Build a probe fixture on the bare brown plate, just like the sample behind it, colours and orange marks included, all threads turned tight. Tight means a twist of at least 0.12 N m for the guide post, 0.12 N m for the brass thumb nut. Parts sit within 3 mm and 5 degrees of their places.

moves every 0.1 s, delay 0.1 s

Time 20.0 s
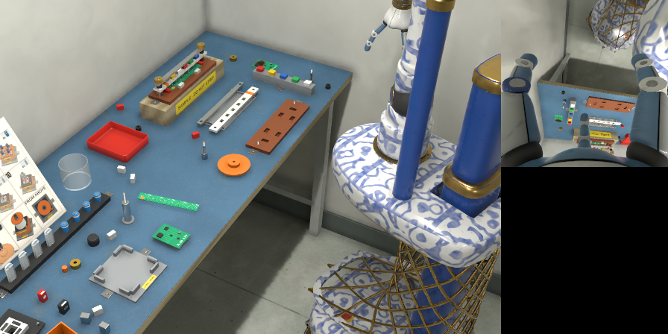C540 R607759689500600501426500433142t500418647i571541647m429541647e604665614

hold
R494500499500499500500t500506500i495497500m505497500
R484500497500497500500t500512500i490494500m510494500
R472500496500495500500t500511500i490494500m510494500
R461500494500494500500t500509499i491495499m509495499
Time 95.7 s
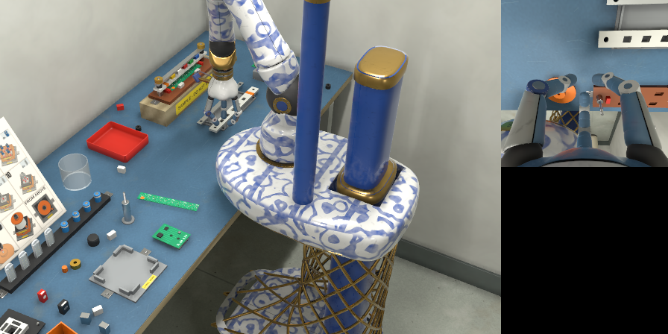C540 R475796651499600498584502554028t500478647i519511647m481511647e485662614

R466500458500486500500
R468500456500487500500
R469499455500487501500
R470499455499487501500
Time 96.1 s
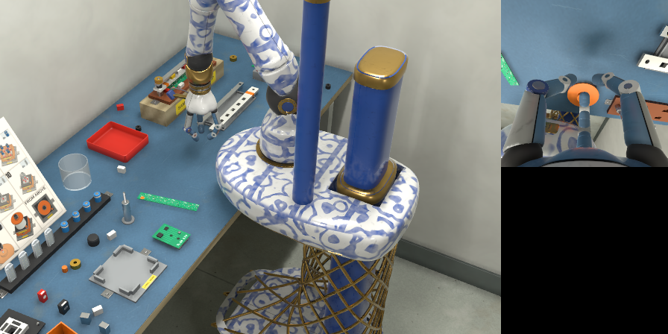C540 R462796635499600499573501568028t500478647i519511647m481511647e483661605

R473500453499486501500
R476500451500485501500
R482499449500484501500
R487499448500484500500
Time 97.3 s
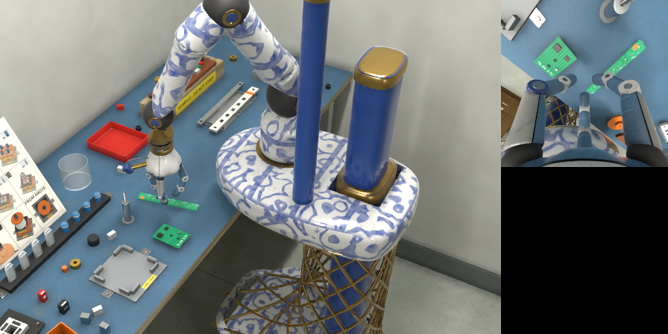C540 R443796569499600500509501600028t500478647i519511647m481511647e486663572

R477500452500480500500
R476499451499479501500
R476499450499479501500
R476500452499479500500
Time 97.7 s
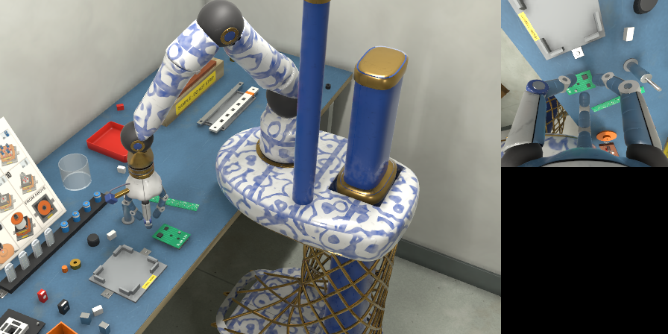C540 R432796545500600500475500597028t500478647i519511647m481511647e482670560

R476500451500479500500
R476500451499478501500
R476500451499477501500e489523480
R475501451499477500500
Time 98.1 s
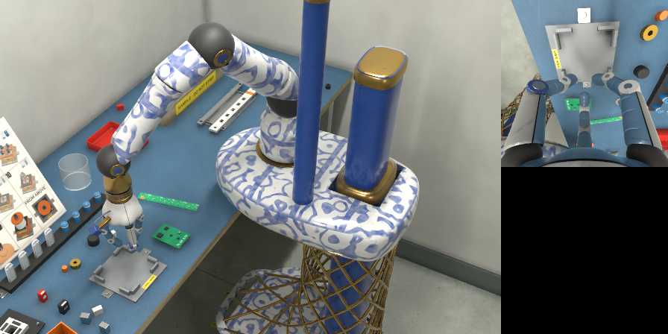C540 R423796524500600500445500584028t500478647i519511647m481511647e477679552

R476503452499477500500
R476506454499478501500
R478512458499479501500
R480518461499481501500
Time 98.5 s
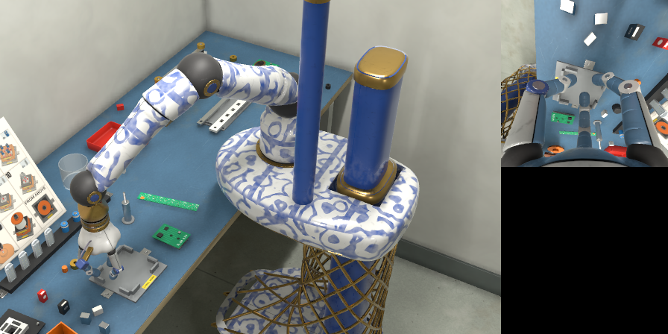C540 R413798504501600501422500562028t500478647i519511647m481511647e470694544

R484518471499485501500
R489515481499490500500
R494508491499495500500
R498503497
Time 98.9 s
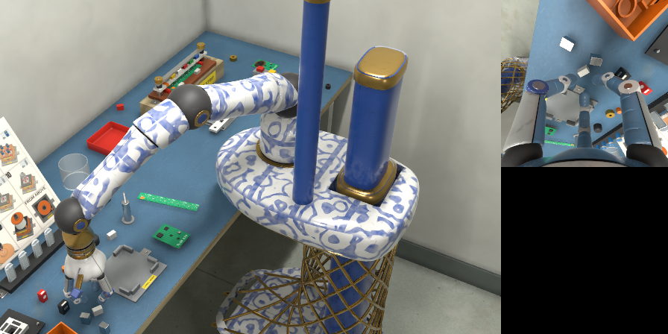C540 R409804495501600501413500549028t500478647i519511647m481511647e466706541

hold
hold
R500503500
R500507500
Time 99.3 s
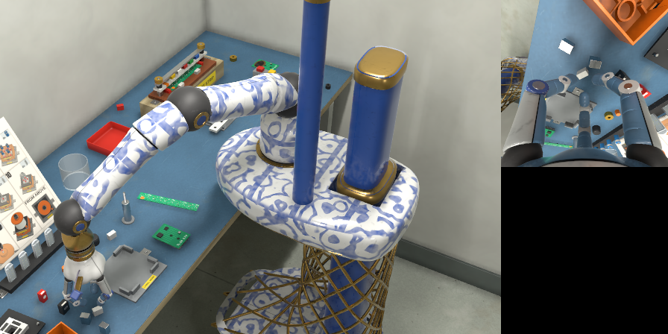C540 R409805494500600500413500549028t500478647i519511647m481511647e466707540

R500512500500499501500
R500515499
R501517500
R501516500
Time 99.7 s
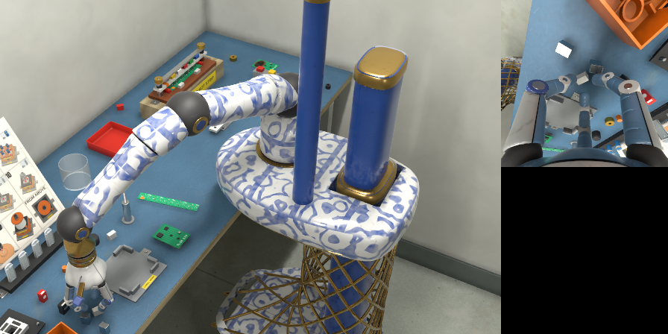C540 R409811494500600500412500548027t500478647i516511645m481511647e465710539

R501512500
R500508499i505500502
Ri508500503
Rt500505500i503497503m504497500
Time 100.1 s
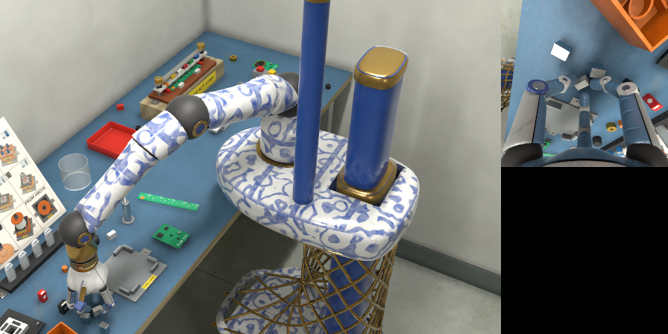C540 R409813495499600500412499548024t500478647i511511644m481511647e465712539

R501504499i503497503
Rt500505500i502497503m504497500
Rt500505500i501496502m505498500
Rt500505500i501495502m505498500
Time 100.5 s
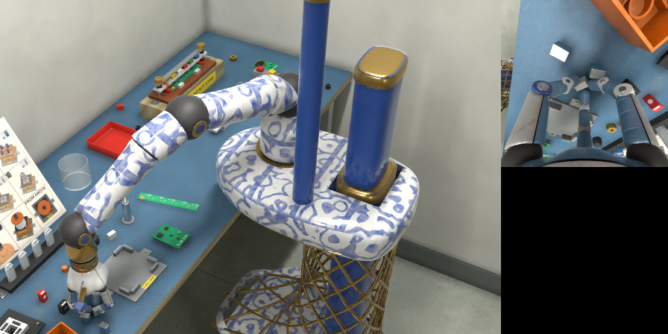C540 R408814495499600500412499548015t500484647i509510646m485508647e465712539

Rt500505500i500495501m505498500
Rt500501500i499494501m501499500
Rt500504498i498494498m505496497
Rt500508495i493491494m510493493
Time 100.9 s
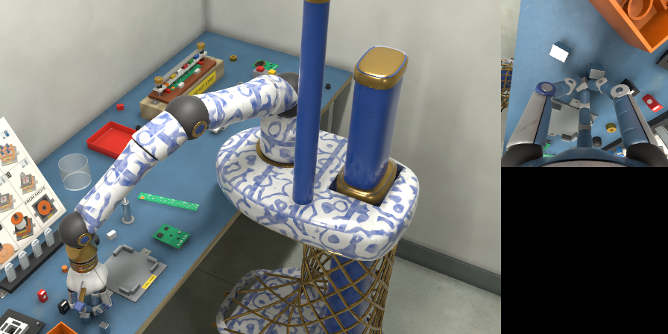C540 R408814494499600500412499548011t500486647i507509647m487507647e465712539

Rt500512494i490489491m515492491
Ri491490493
Ri493491494
hold
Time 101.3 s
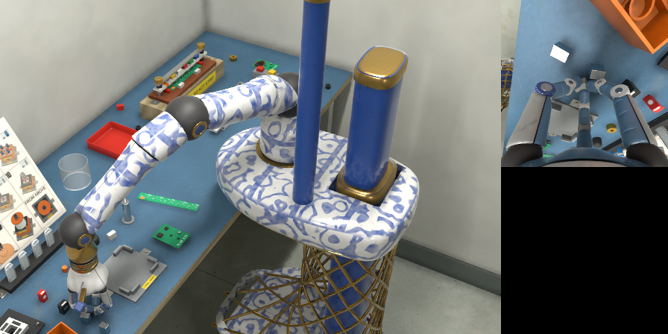C540 R409814494499600500412499548008t500487646i505508645m488507646e465712539

hold
R501494499
R501485499
R500469500t500509495i494492495m511493494
R501456503t500508496i495494496m508494495
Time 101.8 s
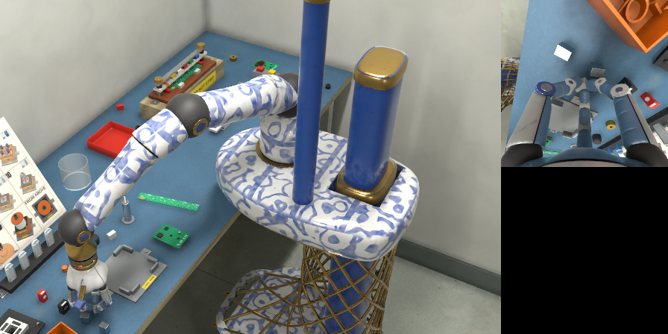C540 R409808494499600500412500548008t500487646i507507645m489507646e466708540

R504452510500498499500i494494496m509494495
R508457519500497499500t500510495i493493495m510493494
R513469532501495500500i491493494m511492493
R517482543501494500500t500511494i491492494m512492493
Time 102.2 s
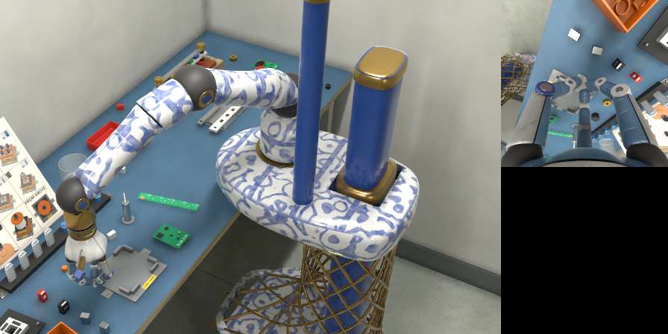C540 R412790502499600499410500544009t500486646i507507645m489507646e470691546

R520492550501493499500
R520498551501493499500i491493494
R520500551501494499500
R521500551501494499500
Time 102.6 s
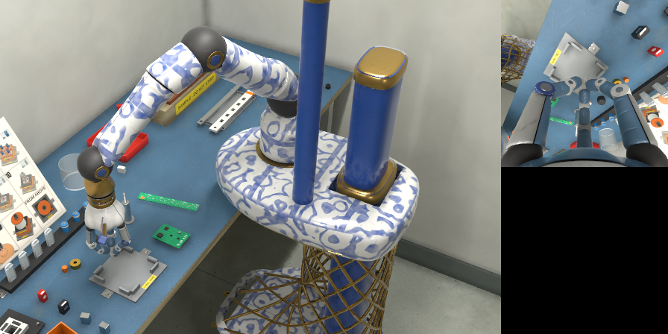C540 R420788523499600500406499535008t500487646i506508645m489507646e475677558

R521500552501494499500
R521500552501494499500
R520500551501495499500
R520500551501495499500
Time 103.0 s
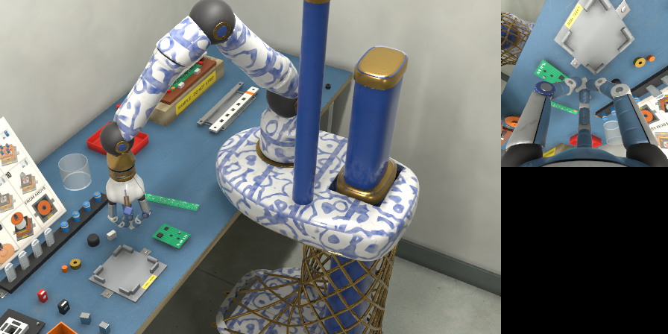C540 R428788545500600500404500527008t500487646i506508645m489507646e480668569

R521500551501495499500
R522500551501495499500
R522500550501496500500
R522500550500496500500
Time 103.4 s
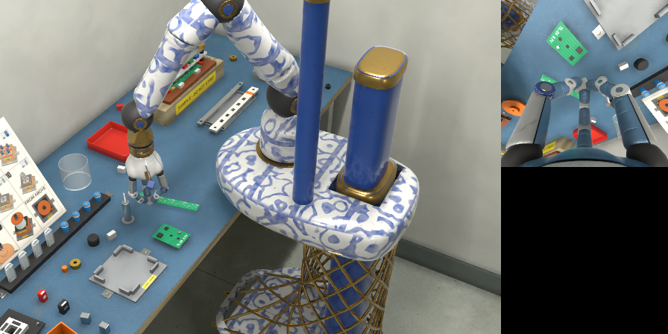C540 R435789564500600500402500521008t500487646i506508645m489507646e483663578

R523500549500496499500
R524500548501497499500m511491493
R525500548501497499500
R525500548501497499500
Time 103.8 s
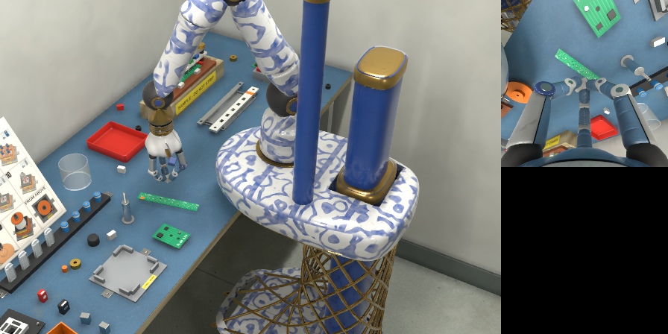C540 R446789587500600500401500515008t500487646i506508645m489506646e490657590

R525500548501497499500
R525500547501497500500
R527500547501497500500
R527500547501497499500
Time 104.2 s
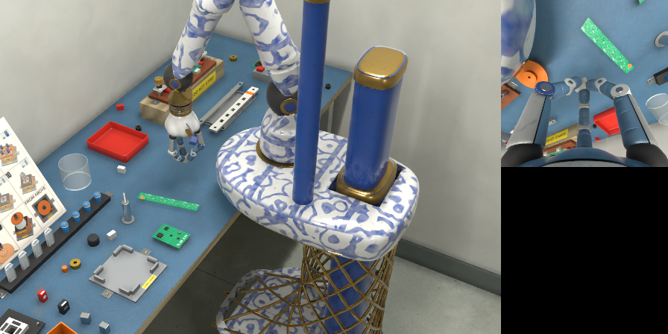C540 R457789608500600501401500511008t500487646i506508645m489506646e496655599

R524499544500497499500i491494495
R514500528
R505500511
Rt500510495i493495496m509492494
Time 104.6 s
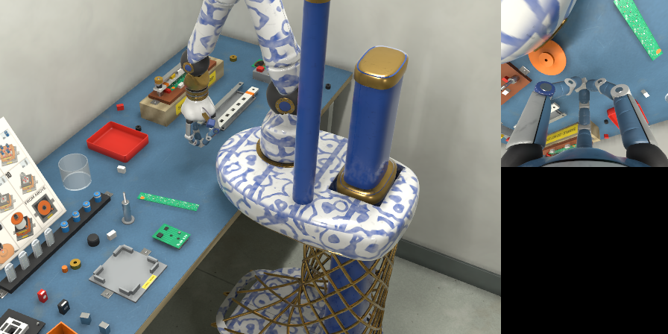C540 R464789620500600500400500508008t500487646i506508645m488506646e499654603

R499500500501500499500t500508496i495496497m507493495
hold
Rm508493495
R500499500i496496497
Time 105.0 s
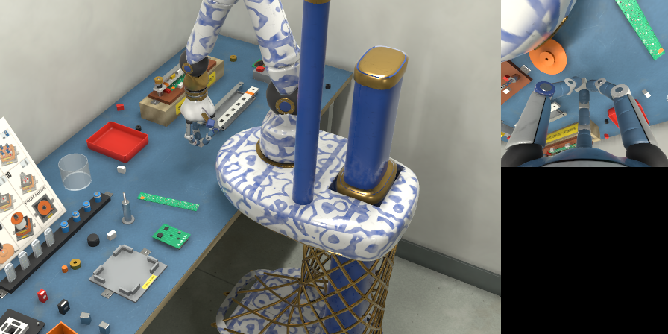C540 R463789620501600501400501508009t500487646i506508645m488506646e498655603

R501495503
R501491509500499500500
R503492524500498500500
R506495538500497500500
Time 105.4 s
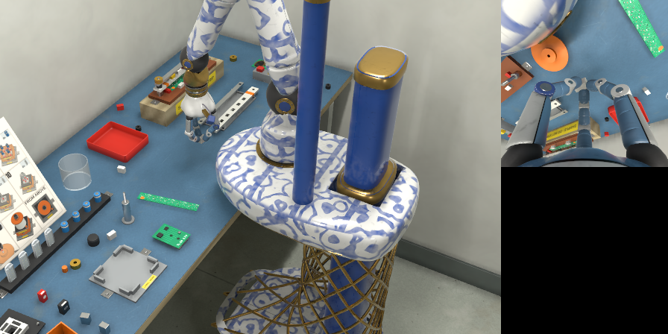C540 R464786625501600501400501507009t500487646i506508645m488506646e501654604

R511498548500497500500
R516499551501497500500t500509496i494495497m510492495
R521499550501497500500t500510495i493494496m511492494
R526500548501497500500t500512495i492493495m512491493e499504517
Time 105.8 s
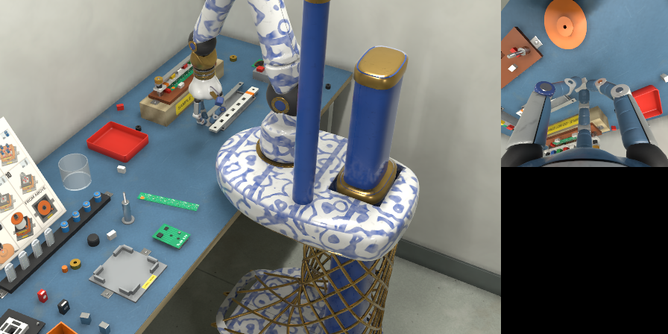C540 R470785646501600501400501502009t500487646i506508645m488506646e501655612

R531501544501497500500t500512494
R535502538501497499500i492494495
R540508527501497499500m512491492
R543515516501497500500
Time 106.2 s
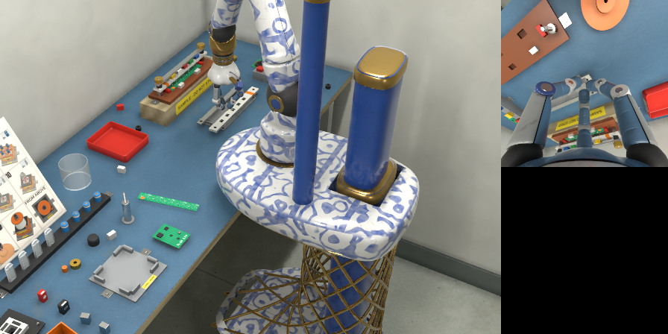C540 R484787662501600501400501497008t500487646i506508645m488506646e502657619

R542520506501497500500
R540523501501497499500
R538525498501498499500
R538525498501498500500
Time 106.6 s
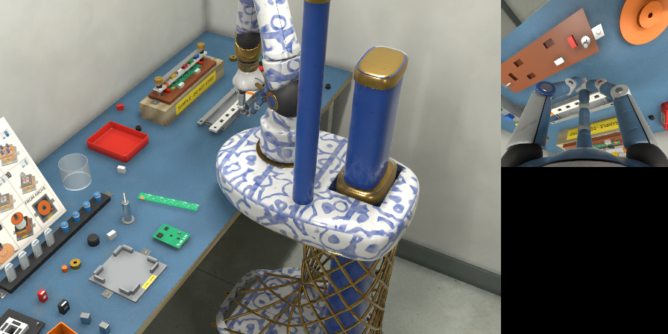C540 R502796664501600502400501493008t500487646i506508645m488506646e506659629

R538524498501497500500
R537524498
R530520498500498499500
R521514498
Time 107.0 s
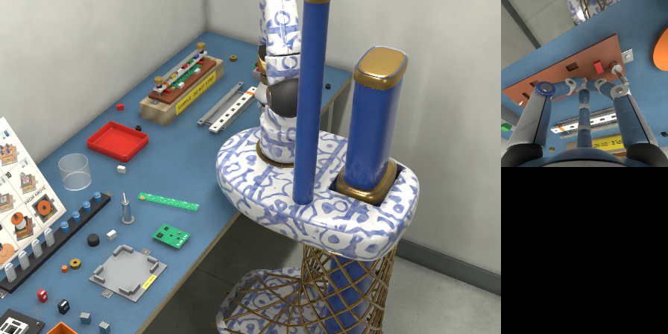C540 R517806663501600502401501490008t500487646i506508645m488506646e516665642

R511507499
Rt500508496i497496498m508493495
hold
hold
